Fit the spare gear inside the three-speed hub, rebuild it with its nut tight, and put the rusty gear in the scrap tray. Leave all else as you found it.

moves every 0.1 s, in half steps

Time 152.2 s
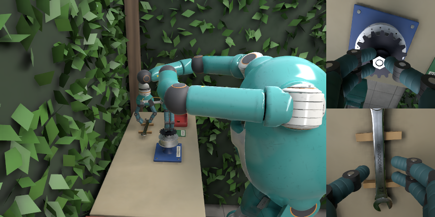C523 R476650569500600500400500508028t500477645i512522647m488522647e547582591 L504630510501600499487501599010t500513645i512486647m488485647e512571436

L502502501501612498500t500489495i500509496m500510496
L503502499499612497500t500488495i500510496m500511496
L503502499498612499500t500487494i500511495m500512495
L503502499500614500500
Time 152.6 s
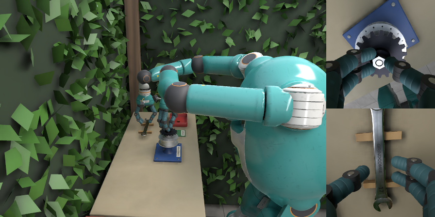C523 R476650569500600500400500508028t500477645i512522647m488522647e547582591 L505630510500600498573501568010t500513645i512486647m488485647e512570437

L504502498501612498500
L502500497499612497500
L501500498498614499500
L501500498500588500500
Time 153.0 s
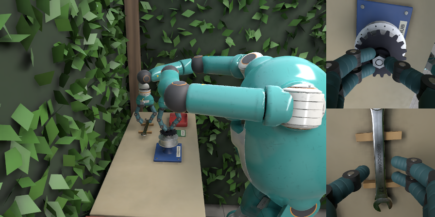C523 R476650569500600500400500508028t500477645i512522647m488522647e547582591 L505630510499600499600501501010t500513645i512485647m488485647e511569436

L501500498501542498500t500488495i500511496m500511496
Lt500487494i500512495m500512495
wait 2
Lt500489495i500511496m500510496
Lt500496498i500505498m500504498
Lt500505500i500498499m500497499
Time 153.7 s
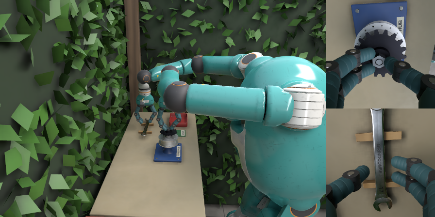C523 R476650569500600500400500508028t500477645i512522647m488522647e547582591 L505630510499600499598501483011t500513645i512485647m488485647e511569436

Lt500507500i500496499m500495499
Lt500508501i500495500m500495500
Li500496500
Lt500502500i500498500
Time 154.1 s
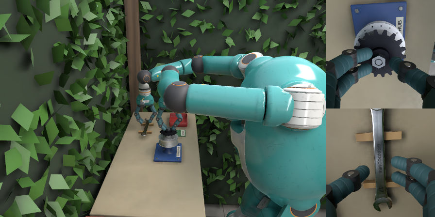C523 R476650569500600500400500508028t500477645i512522647m488522647e547582591 L505630510499600499598501482023t500521646i512481647m488481647e511569436

hold
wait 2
L500490500
L500474500
L497456493t500509500i500491500m500491500
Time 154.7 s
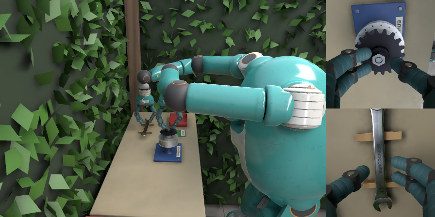C523 R476650569500600500400500508028t500477645i512522647m488522647e547582591 L505627510499600500598501482023t500521645i512480646m488480647e511568436

L495442481501498503500t500517500i500483500m500483500e494476480
L491448457508488507500t500517500i500483500m500483500
L487472429518470516500
L483492408526458523500
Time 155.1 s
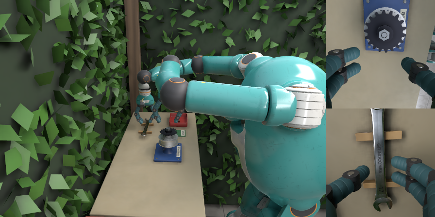C523 R476650569500600500400500508028t500477645i512522647m488522647e547582591 L503617501492599506599508494056t500537645i512464646m488464647e508564423

L485498397527458521500
L486500396529460518500
L483500396532460517500
L483500396534460514500
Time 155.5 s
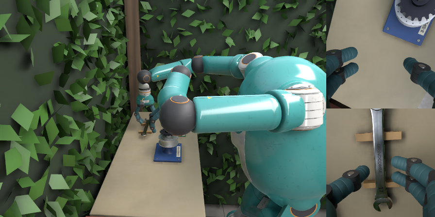C523 R476650569500600500400500508028t500477645i512522647m488522647e547582591 L498617478472593523594521529059t500539645i512462646m488462647e509566391

L482500395537462513500
L482500395539464512500
L482500395540464510500
L481500397540466508500
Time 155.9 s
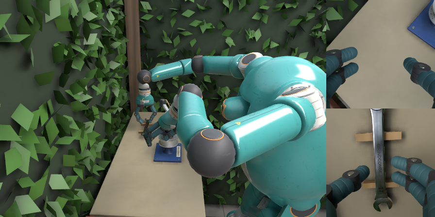C523 R476650569500600500400500508028t500477645i512522647m488522647e547582591 L493616455455581539579515560059t500539645i512462646m488462647e525572358

L482500403538470507500
L485500421534476506500
L490500447523484505500
L494500471513492501500
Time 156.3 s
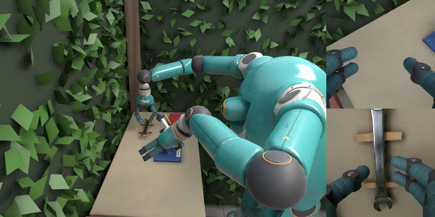C523 R476650568500600500400500508028t500477645i512522647m488522647e547582591 L490616438444568548566502575059t500539645i512462646m488462647e547571340

hold
hold
hold
hold
R501510503
